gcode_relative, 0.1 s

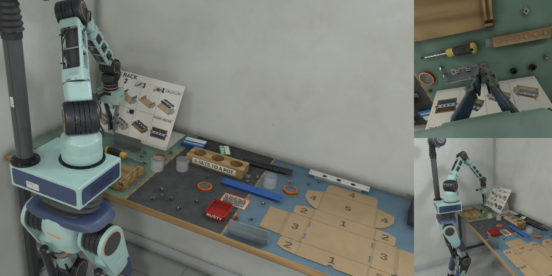R 473 190 101, 7 0 -100, -8 100 0, 11. Base. Camera -980 -825 962, 83 32 -45, 40 -91 9

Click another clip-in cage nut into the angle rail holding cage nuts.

G91 G1 X-0.4 Y-4.6 Z-15.8 A0.1 B0.0 C-0.9 S0.0
